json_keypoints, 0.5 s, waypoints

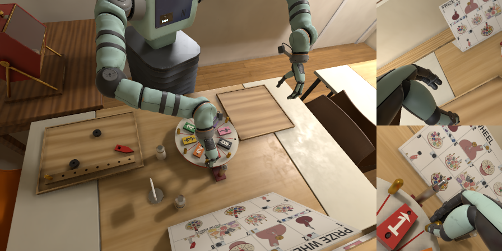R 635 -227 84, 4 -5 -100, 94 -33 6, 4, tips 13 29 104, 17 44 105, 3 48 106. L 623 193 192, -7 -29 -96, -97 26 -1, 57, tips 13 -4 104, 18 -74 105, 4 -74 105. Base. Camera 765 -479 706, -40 39 -83, 62 78 7
{"right": {"points": [630.6, -220.3, 204.2, 624.0, -222.9, 83.8, 646.7, -230.7, 85.1], "thumb": [12.6, 29.2, 104.0], "index": [17.3, 44.1, 105.1], "middle": [2.9, 47.6, 106.0]}, "left": {"points": [631.0, 227.1, 306.8, 585.1, 202.6, 191.9, 659.9, 182.7, 192.3], "thumb": [12.7, -4.2, 104.3], "index": [17.7, -74.2, 105.0], "middle": [3.7, -74.3, 105.4]}, "base": [0.0, 0.0, 0.000]}

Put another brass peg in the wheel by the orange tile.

{"right": {"points": [630.1, -220.2, 201.4, 625.4, -223.4, 81.2, 644.3, -229.9, 82.3], "thumb": [12.1, 33.3, 102.4], "index": [17.3, 43.1, 104.6], "middle": [3.5, 43.5, 103.9]}, "left": {"points": [631.0, 227.1, 306.8, 584.8, 202.7, 191.9, 660.1, 182.7, 192.3], "thumb": [12.8, -4.2, 104.2], "index": [17.6, -74.4, 105.0], "middle": [3.8, -74.5, 105.4]}}
